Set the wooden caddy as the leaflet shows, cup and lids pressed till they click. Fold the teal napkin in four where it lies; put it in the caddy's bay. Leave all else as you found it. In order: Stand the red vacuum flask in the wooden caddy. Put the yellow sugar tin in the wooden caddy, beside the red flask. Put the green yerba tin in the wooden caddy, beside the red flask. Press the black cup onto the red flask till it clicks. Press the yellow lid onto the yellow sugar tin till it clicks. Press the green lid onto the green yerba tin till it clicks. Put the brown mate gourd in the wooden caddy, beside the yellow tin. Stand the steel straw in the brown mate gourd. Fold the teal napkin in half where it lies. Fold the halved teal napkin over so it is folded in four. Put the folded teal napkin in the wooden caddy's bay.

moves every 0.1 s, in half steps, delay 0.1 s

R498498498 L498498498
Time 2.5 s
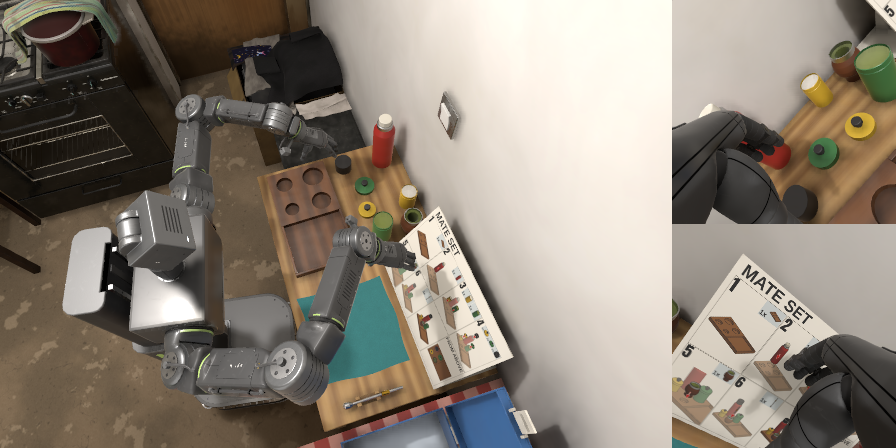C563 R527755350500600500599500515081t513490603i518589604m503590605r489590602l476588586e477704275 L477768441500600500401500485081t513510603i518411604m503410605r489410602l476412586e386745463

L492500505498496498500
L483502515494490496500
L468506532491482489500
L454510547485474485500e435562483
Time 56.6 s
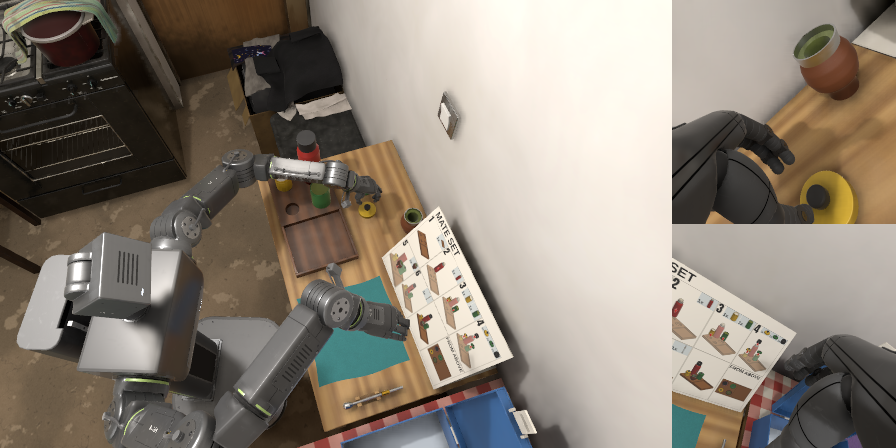C563 R516720303500600500600500498081t513490603i518589604m503590605r489590602l476588586e445681243 L515805423500600500404500470036t513485604i520436605m505436605r492466556l482467550e418763428

Le509438517
Le509444513
Le511450509
Le510454507
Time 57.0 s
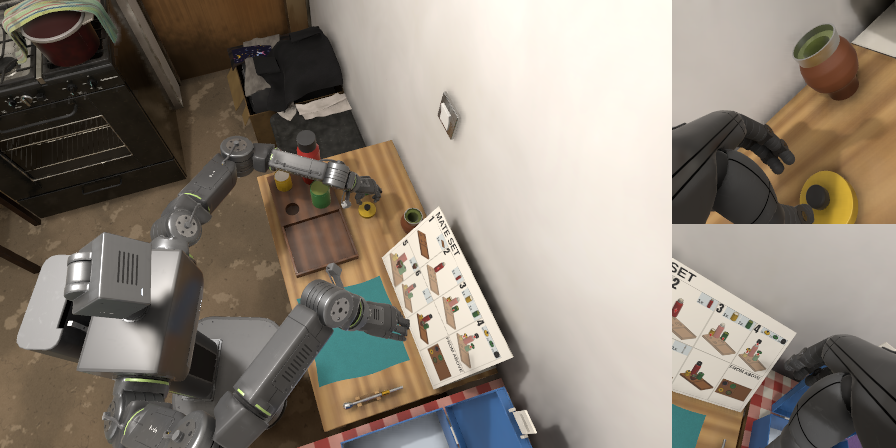C563 R516720303500600500600500498081t513490603i518589604m503590605r489590602l476588586e445681243 L515805423500600500404500470036t513485604i520436605m505436605r492466556l482467550e419753431

Le510456505
Le510462503
Le512462501
Le516460499
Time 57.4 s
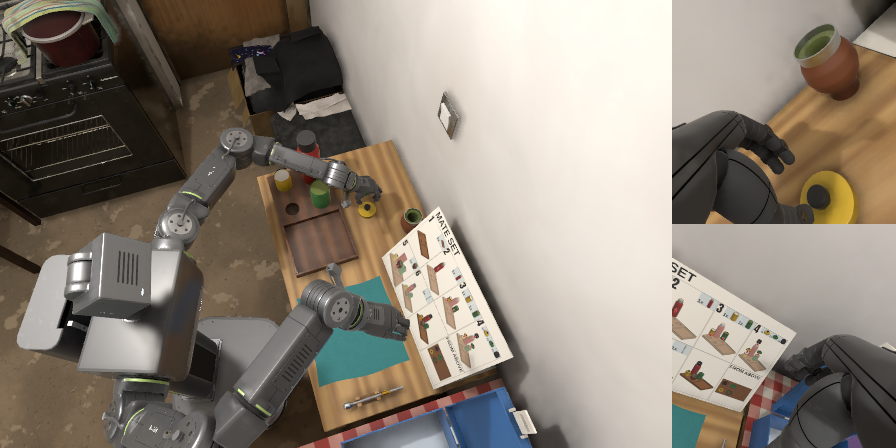C563 R516720303500600500600500498081t513490603i518589604m503590605r489590602l476588586e445681243 L515805423500600500405500470036t513485604i520436605m505436605r492466556l482467550e420745432

Le512464499
hold
hold
hold
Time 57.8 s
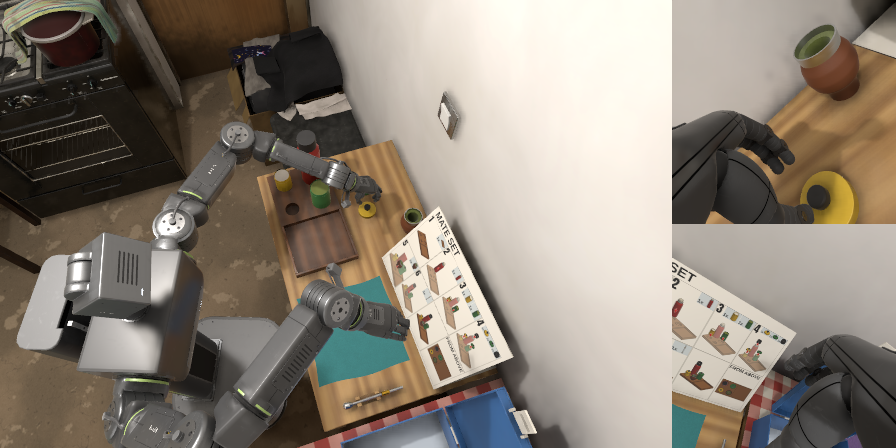C563 R516720303500600500600500498081t513490603i518589604m503590605r489590602l476588586e445681243 L515805423500600500405500470036t513485604i520436605m505436605r492466556l482467550e421740433

hold
hold
L498514498
L498530496
L498544496
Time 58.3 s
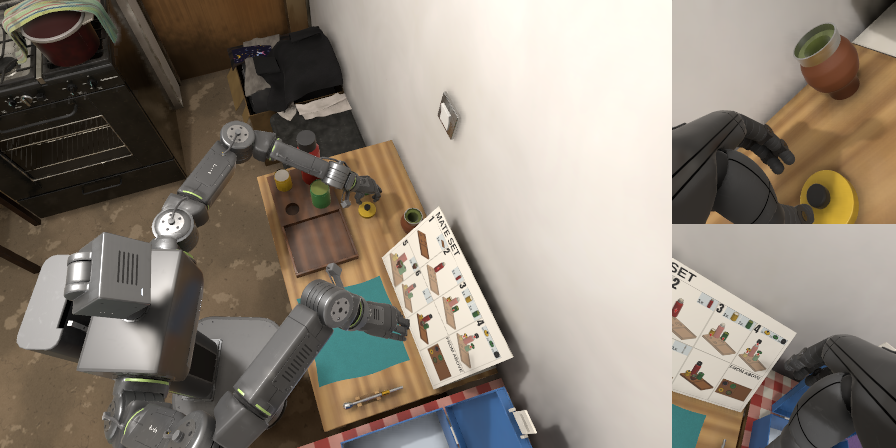C563 R516720303500600500600500498081t513490603i518589604m503590605r489590602l476588586e445681243 L515805423500600500405500470036t513485604i520436605m505436605r492466556l482467550e421739433

L498548496502500502500t500498500i500503500m500503500
L498546498t500495500i500505500m500505500e517508491
L498538498i500505500m500505500
L498524498i500505500m500505500
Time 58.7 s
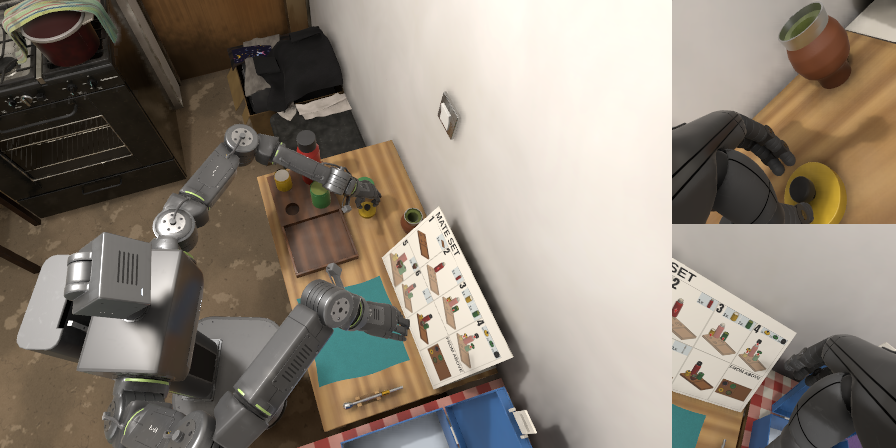C563 R516720303500600500600500498081t513490603i518589604m503590605r489590602l476588586e445681243 L515813423499600500405499470031t513483604i520439605m505439605r492466556l482467550e423741431

Lt500497500i500505500m500505500
Li500505500m500505500
Lt500497500i500505500m500505500
Lt499497500i500505500m500505500
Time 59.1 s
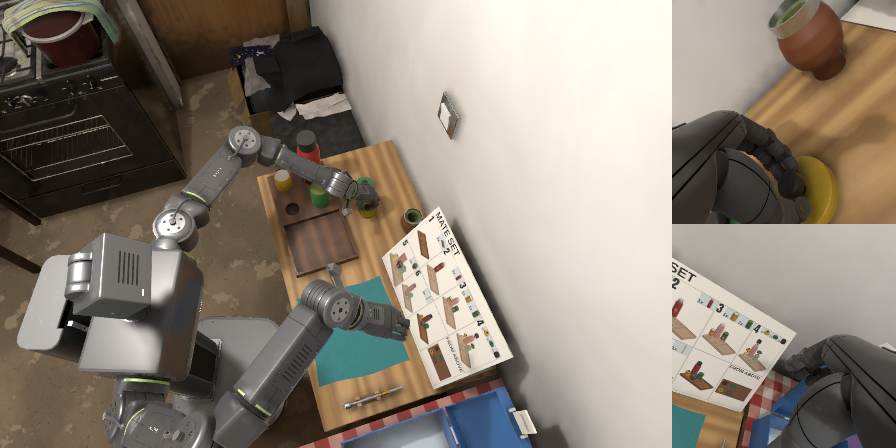C563 R516720303500600500600500498081t513490603i518589604m503590605r489590602l476588586e445681243 L515816423499600500405499470021t513479604i520445605m505445605r492466556l482467550e425742431

Lt499496500i500505500m500503500
Lt500501500i500506500m500500499
Lt501494499i500503499m500504499r500500499l500500499
Lt502482495i499507497m499509496r500500498l500500498
